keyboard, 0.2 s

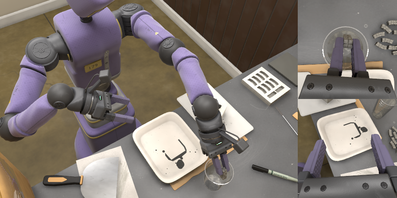R -63 635 422, 89 45 6, 20 -26 -95, 68. L 192 712 285, 30 75 -60, -89 0 -45, 12. Camera 835, 0 81 59, 100 0 0

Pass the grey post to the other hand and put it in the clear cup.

L> f20 x3
